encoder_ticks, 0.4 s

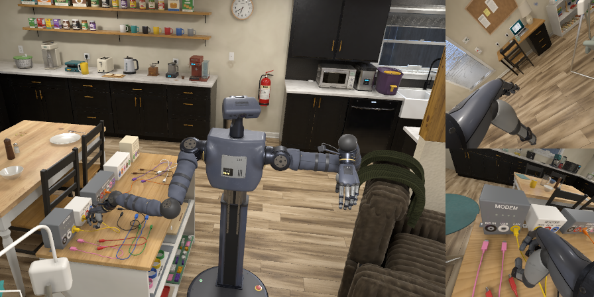R joints 59 3 103 101 -43 -47 10, 297 -689 82, 32 -16 -93, -46 -89 0, 8, tips 18 31 106, 18 64 108, 6 44 74, -10 40 66, -21 39 60. L joints 8 89 34 111 91 -95 20, 410 452 472, 0 0 -100, -100 0 0, 96, tips 15 12 123, 21 -106 124, 4 -106 125, -13 -107 122, -28 -104 102. Torso joints 800. Base. Camera 1615 120 1198, -90 -11 -42, -13 99 4
2725,2078,3215,3197,1553,1518,2166,8,18,31,106,18,64,108,6,44,74,-10,40,66,-21,39,60,2138,3058,2437,3310,3081,965,2279,96,15,12,123,21,-106,124,4,-106,125,-13,-107,122,-28,-104,102,800,0,0,2048

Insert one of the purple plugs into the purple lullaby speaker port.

2723,2079,3215,3202,1561,1513,2161,8,17,31,106,18,64,108,6,44,74,-10,40,66,-21,39,59,2144,3049,2444,3315,3078,952,2279,96,15,12,123,21,-106,124,4,-106,125,-13,-107,122,-28,-104,102,800,-14,0,2048
